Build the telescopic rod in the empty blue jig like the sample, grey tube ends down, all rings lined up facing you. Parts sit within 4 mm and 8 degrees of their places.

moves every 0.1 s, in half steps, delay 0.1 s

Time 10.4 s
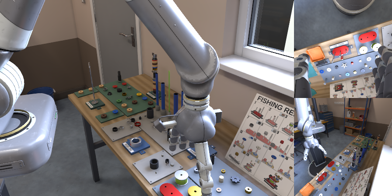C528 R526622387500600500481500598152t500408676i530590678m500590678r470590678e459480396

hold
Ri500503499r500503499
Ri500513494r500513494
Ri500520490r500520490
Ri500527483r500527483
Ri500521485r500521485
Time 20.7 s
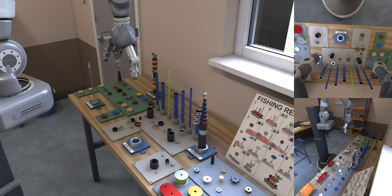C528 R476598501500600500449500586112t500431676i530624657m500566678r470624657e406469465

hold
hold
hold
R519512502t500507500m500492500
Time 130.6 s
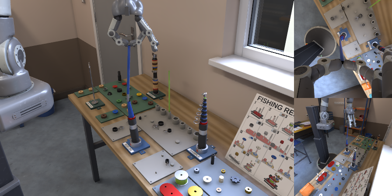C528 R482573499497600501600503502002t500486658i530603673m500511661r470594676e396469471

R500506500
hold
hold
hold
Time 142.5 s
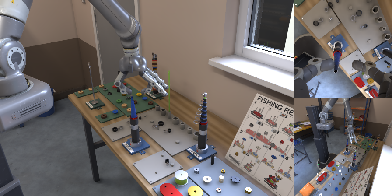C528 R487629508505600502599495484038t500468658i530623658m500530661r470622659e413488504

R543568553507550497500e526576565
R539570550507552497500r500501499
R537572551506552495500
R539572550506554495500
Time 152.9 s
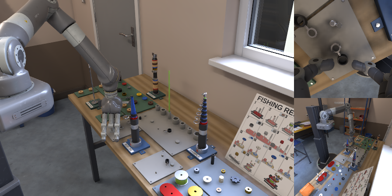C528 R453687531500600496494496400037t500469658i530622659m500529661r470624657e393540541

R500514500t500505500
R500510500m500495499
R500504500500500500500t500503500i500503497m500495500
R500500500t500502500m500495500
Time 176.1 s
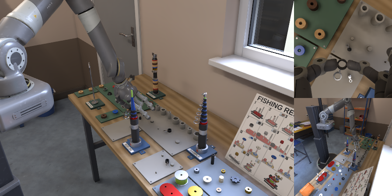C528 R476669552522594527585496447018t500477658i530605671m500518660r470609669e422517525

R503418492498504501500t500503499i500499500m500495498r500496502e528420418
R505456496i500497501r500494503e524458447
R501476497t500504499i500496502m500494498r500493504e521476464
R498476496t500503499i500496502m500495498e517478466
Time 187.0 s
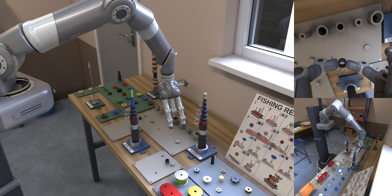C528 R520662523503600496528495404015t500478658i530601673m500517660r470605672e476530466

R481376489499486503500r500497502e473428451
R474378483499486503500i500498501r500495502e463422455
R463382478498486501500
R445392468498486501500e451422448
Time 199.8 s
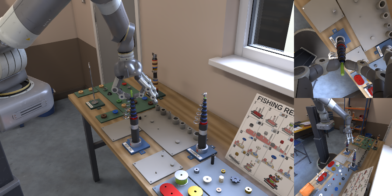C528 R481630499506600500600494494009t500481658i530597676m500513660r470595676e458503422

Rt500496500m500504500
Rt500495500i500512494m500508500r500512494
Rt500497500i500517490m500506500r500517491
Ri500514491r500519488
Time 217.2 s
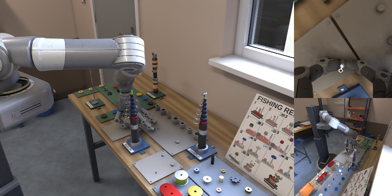C528 R474688536506600500599494491007t500482657i530612667m500513660r470607671e483566453

R499422498i500492505r500502498
R501396497i500492505e498424481
R500386491498502501500i500492505e494420474
R502384486498506501500e489414472
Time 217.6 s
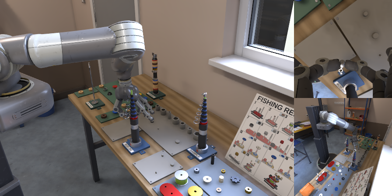C528 R474670535506600500599494491007t500482657i530604672m500513660r470604673e483555450

R504386480498518501500e484412470
R504392476499530503500e478412468
R505398469499536503500e472412464
R506404462498540501500e467414463
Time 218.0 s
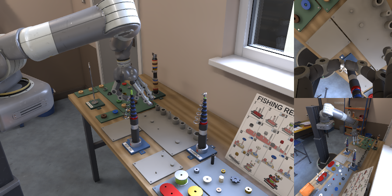C528 R475645530506600499597494475007t500482657i530600675m500513660r470603673e480536443

R508410452498542501500
R510418442498542501500
R512426432499542503500
R513434425499540503500e449440433
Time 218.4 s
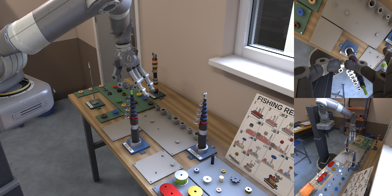C528 R477626519506600497584494446007t500482657i530600675m500513660r470603673e471517433

R513442425498536501500e448450436
R513452430498530501500
R510472447499520503500
R508490465499512503500
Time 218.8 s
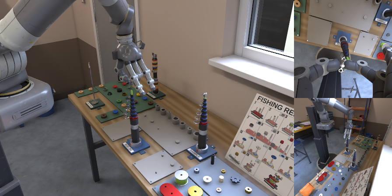C528 R480614503504600496568494427007t500482657i530600675m500513660r470603673e459505419

R505500482
hold
hold
hold
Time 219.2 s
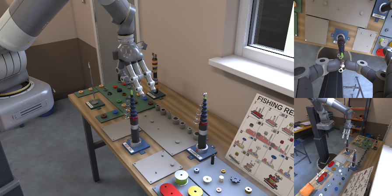C528 R480614499503600496565495425007t500482657i530600675m500513660r470603673e456503415

R501510502501478497500
R502520504504460494500
R501522502503472496500
R500516500502490499500
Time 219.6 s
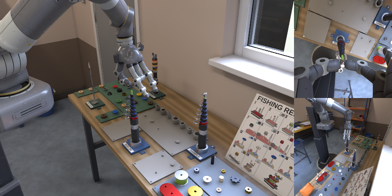C528 R481617500506600498578494438007t500482657i530600675m500513660r470603673e459508413

R498512501
R497510499
R500508500e506508499
R500508500e508510498
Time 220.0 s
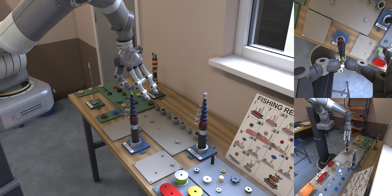C528 R480620500506600498579494439007t500482657i530600675m500513660r470603673e459509413

R500510500
R500510500
hold
hold
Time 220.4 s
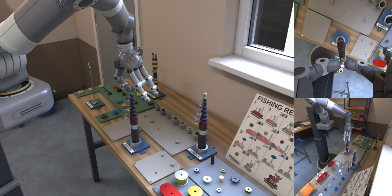C528 R480622500506600498579494439007t500482657i530600675m500513660r470603673e461511413

hold
R500504500499498498500
R500508500497496499500t500502499m500496498r500505497
Rt500501500m500499500r500502499
Rt500499500m500501500r500499500
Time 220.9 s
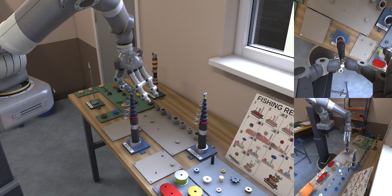C528 R481623500507600497580493440008t500482657i530600675m500513660r470605672e462511414

R500498500t500498500m500502500r500498501
Rt500496500m500503500
Rt500495500m500504500
Rt500495500i500512493m500507500r500510493
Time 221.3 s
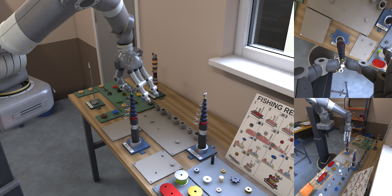C528 R481622500507600497580493440013t500480658i530600675m500516660r470603673e461511414

Rt500497500i500516490r500514490
Ri500515490r500516488
Ri500512491r500512491
R498498501i500510492r500508494
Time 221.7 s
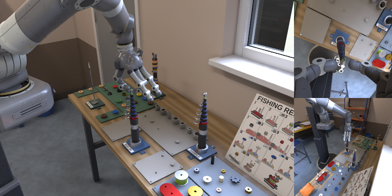C528 R481622500507600497580493440022t500476657i530615665m500522660r470618662e461511414

R497498499t500506501i500508493m500495500r500505496
Rt500505500
Rt500505500m500495500
Rt500503500m500495500
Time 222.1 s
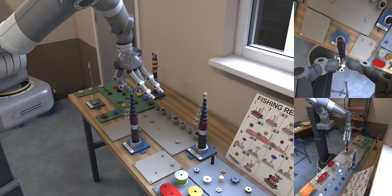C528 R480622500507600497580493440014t500480658i530624657m500517660r470625657e461511414

Rt500503500m500495500
Rt500503500m500495500
Rt500499500m500499500
Rt500500499i500498501m500497498r500499501
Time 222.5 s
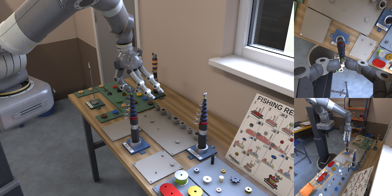C528 R480622500507600497580493440008t500482658i530625657m500514661r470625657e461511414

Rt500502498i500493506m500495497r500496504
Rt500504497i500493506m500493496r500492507
Ri500492506r500491507
Rt500505498i500492506m500493497r500492507
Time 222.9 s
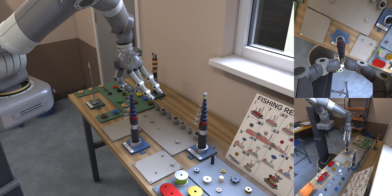C528 R480622500507600497580493440007t500482657i530618662m500512659r470619662e461511414

Ri500492506r500492506
Ri500492505r500492505
Ri500492505r500492505
Rt500503499i500497502m500496498r500498502
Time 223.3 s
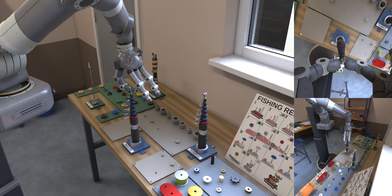C528 R480622500507600497580493440006t500483657i530608669m500512660r470608670e461511414

R500498500t500501500i500503498m500499500r500504498
Rt500499500i500505497m500501500r500505497
R500498500t500497500m500502500
Rt500496499m500503499
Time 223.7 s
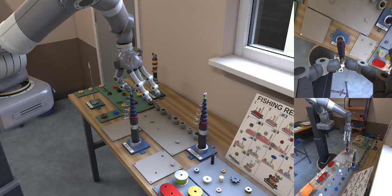C528 R480622500507600497580493440009t500482658i530610668m500514660r470612668e461510414

Rt500494500i500503498m500506499r500502498
Ri500508494m500507500r500505496
Ri500510492r500510492
Ri500509493r500511491
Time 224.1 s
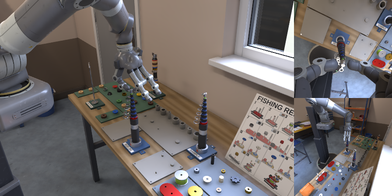C528 R480622500507600497580493440020t500476657i530616664m500520660r470612668e461510414

Ri500506495r500507494
Rt500504500i500504496m500498500r500508493
Rt500506500i500503498m500495500
hold
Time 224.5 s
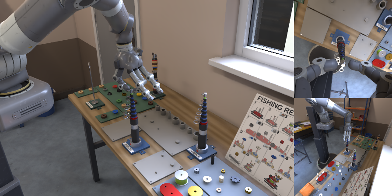C528 R480622500507600497580493440018t500478657i530624657m500520660r470621660e461510414

Rm500495500
Rt500503500m500495500
Rm500495500
Rt500503500m500495500
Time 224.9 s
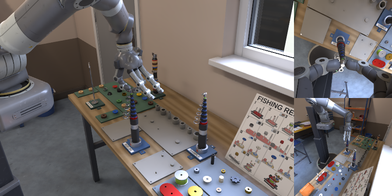C528 R480622500507600497580493440009t500482658i530625657m500514660r470623658e461510414

Rt500499499m500499499
Rt500501499i500498502m500497498r500499500
Rt500503498i500494505m500494496r500495504
Rt500504498i500492507r500492506
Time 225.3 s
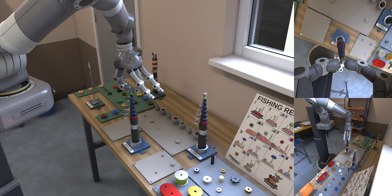C528 R480622500507600497580493440007t500482657i530623659m500513659r470619662e461510414

Rt500505498i500492506m500493497r500493505
Ri500492506r500496503
Ri500492506r500499501
Ri500492505
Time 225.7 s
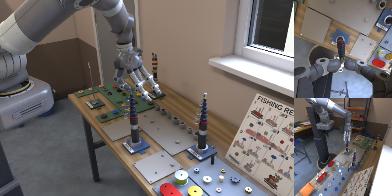C528 R480622500507600497580493440006t500483657i530614666m500512659r470608671e461510414

Ri500492505r500500499
R500500500500504500500
R500500500500516500500i500493504r500499501
R500502500500520500500r500493504
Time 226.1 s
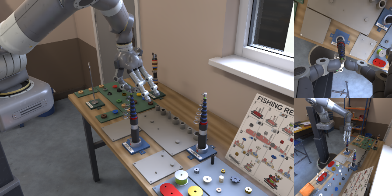C528 R480622500507600497578493438006t500483657i530605671m500512660r470607670e461510414

R499504503500512500500
R500506500i500497501r500497501
Ri500497501r500498501
Ri500497501r500497501
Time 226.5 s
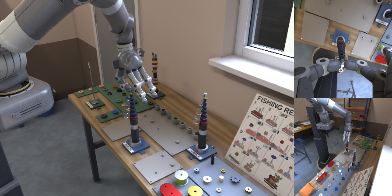C528 R480622500507600497573493432006t500483657i530599675m500512659r470601674e461508416

Ri500496501r500496502
R500504500
Rt500502499i500499500m500496498
R499500498t500501500i500502499m500499500r500501499
Rt500499500i500503499m500501500r500502499
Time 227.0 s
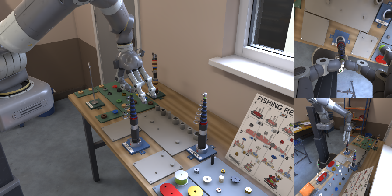C528 R480622500507600497573493432006t500483657i530594676m500513659r470598675e461508416

R500500500t500497500m500502500
Rt500496500i500501500m500503500
Rt500493501i500505498m500507500r500505498
Ri500514492m500507500r500514491
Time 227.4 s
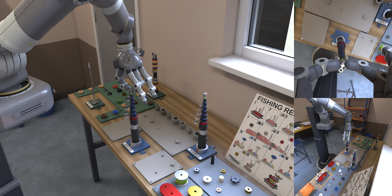C528 R480622500506600497573493432011t500481657i530597675m500515660r470600674e460508416

Rt500497500i500516490r500515490
Rt500499500i500516489r500516488
R500510500t500494500i500513491m500507500r500512491
R500528500500502500500t500493501i500509493m500507500r500508493e513520500
